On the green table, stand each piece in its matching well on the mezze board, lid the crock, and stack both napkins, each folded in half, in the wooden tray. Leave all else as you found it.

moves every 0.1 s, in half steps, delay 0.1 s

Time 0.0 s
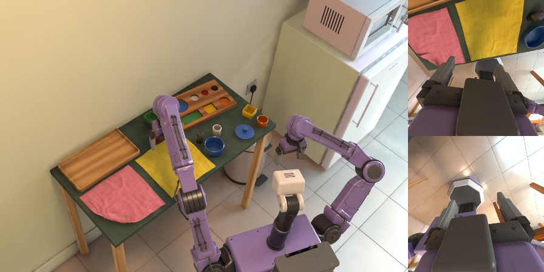C552 R608891532500600500595500533094e682867505 L483865528500600500595500532094e508851459

hold
R500498500 L500498500
R500492500e500492500 L500492500e500492500
R500482500e500482500 L500482500e500482500
R500472500e500472500 L500472500e500470500
R500462500e500462500 L500462500e500462500
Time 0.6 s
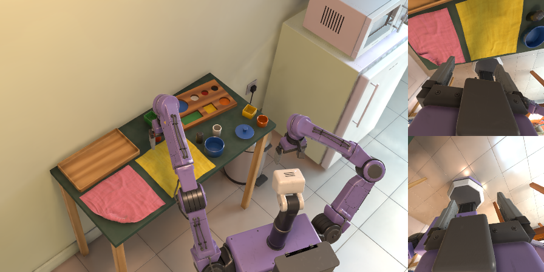C552 R608889532500600500595500533094e682866505 L483863528500600500595500532094e508850459

R500454500e500454500 L500454500e500454500
R500444500e499446498 L500444500e499452504
R499436498e497442497 L500436500e499454511
R499436498e497442497 L500436500e499454511
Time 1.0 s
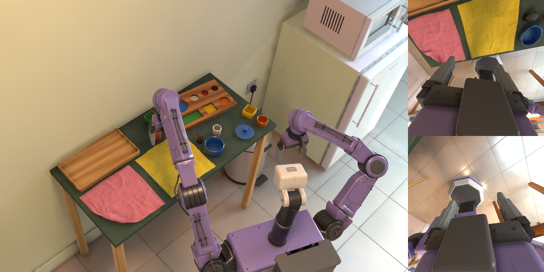C552 R608881532500600500595500533094e682858505 L483855528500600500595500532094e508843459

R500442500e498444499 L500440500e500450506
R500444500e499444498 L500444500e499448504
R500446500e500446500 L500444500e499448502
R500448500e500448500 L500448500e500446500
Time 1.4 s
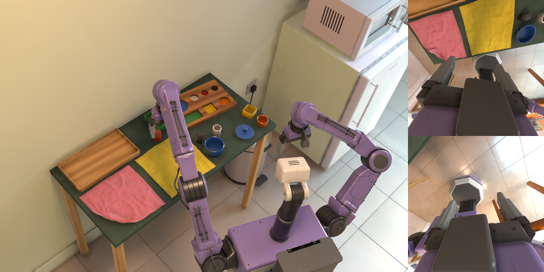C552 R608871532500600500595500533094e681849505 L483845528500600500595500532094e507835461

R500448500e500448500 L500448500e500448500
R500450500e500448500 L500450500e499448498
R500450500e500450500 L500448500e499448498
R500448500e500448500 L500446500e500448500
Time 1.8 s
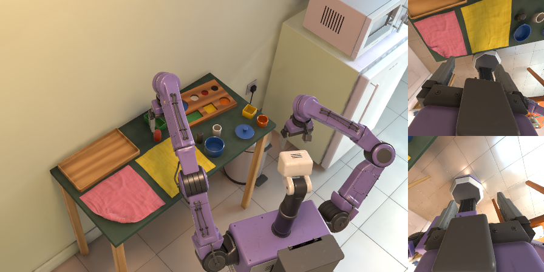C552 R608862532500600500595500533094e681840505 L483836528500600500595500532094e507826461

R500448500e500448500 L500446500e500446500
R500444500e500446500 L500444500e501448502
R500446500e500446500 L500448500e500446500
R500446500e500448500 L500448500e500446500
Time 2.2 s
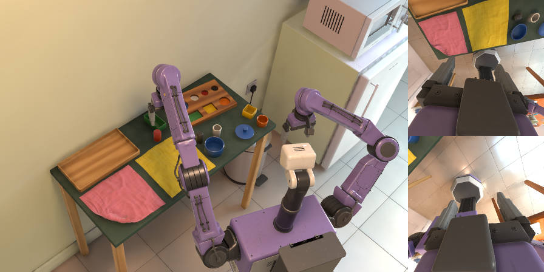C552 R608853532500600500595500533094e681831505 L483827528500600500595500532094e507817461

R500446500e500446500 L500446500e501448502
R499448498e500448500 L500446500e500446500
R499446498e500446500 L500446500e501446502
R500448500e502448499 L500448500e499446498
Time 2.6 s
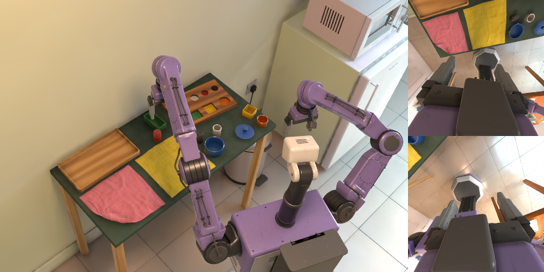C552 R608844532500600500595500533094e681822505 L483818528500600500595500532094e507808461

R500446500e500448500 L500446500e500446500
R500446500e500446500 L500446500e500446500
R500446500e500446500 L500446500e500446500
R500448500e502448499 L500448500e499446498
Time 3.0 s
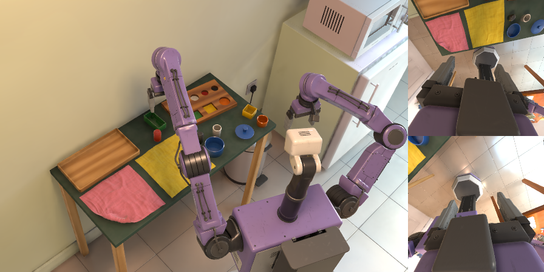C552 R608835532500600500595500533094e681813505 L483809528500600500595500532094e507799461

R500448500e500448500 L500448500e500446500
R500448500e500448500 L500446500e500446500
R500446500e500446500 L500446500e500446500
R500446500e500446500 L500446500e500446500
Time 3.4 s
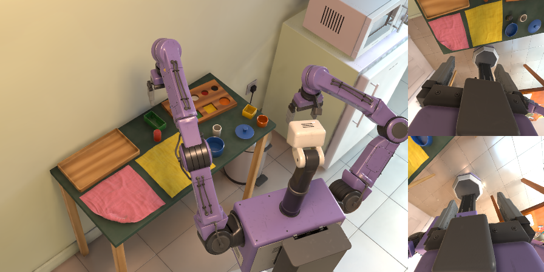C552 R608826532500600500595500533094e681804505 L483800528500600500595500532094e507790461

R502446499e500446500 L499446498e500446500
R500448500e502448499 L499448498e501446498
R500454500e503452503 L500454500e502444493
R499464498e503458505 L500464500e501444487
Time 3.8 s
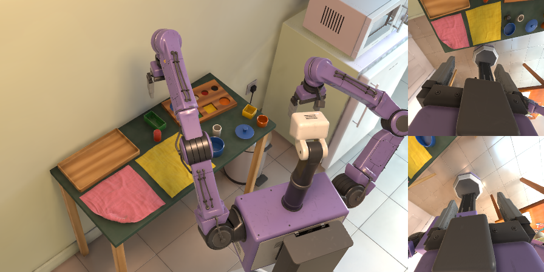C552 R608817532500600500595500533094e681795505 L483791527500600500595500532094e507781460

R499474498e503470505 L500474500e501456489
Re502482501 L500484500e500476494
hold
hold
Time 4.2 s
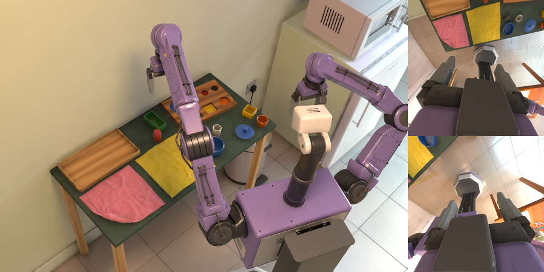C552 R608813531500600500595500533094e682789505 L483787528500600500595500532094e508773459

hold
B501500501
B505500509
R500498500 B512500522
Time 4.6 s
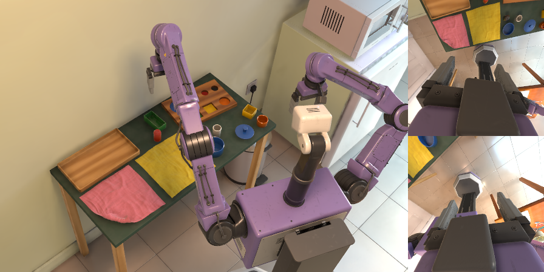C552 R608813532500600500594500533094e682789505 L483787528500600500595500533094e508773459

L496502501 B520501538
R493500506 B527501552
L490504503 B533502563
B538502570
